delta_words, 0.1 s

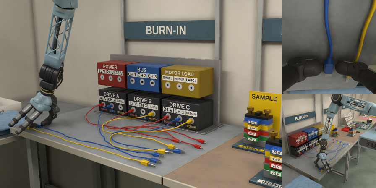R -489 473 1634, -33 92 19, -66 -8 -75, 18, tips 0 -22 157, 30 125 157, 0 20 160, -30 125 157. Camera 1330, -1 20 98, 100 3 0

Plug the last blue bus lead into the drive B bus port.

R down 1 near 1 tipnear 1 close 10t500504501i500500499m500494500r500500500
